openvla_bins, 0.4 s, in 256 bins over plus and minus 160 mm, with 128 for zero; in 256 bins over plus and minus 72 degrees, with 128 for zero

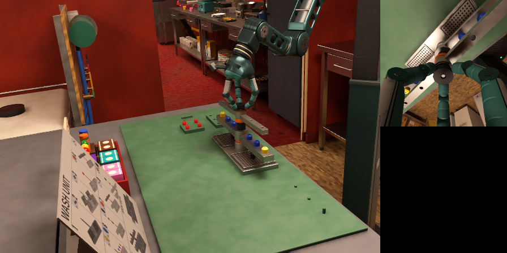R 164 -74 1294, 8 93 37, 86 -25 45, 30, tips 0 -23 153, 20 12 152, -21 12 152. Base. Camera 1487, -9 -93 -37

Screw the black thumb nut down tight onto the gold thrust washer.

129 128 128 134 187 151 20 128 141 122 114 120 120 143 119 119 128 128 128
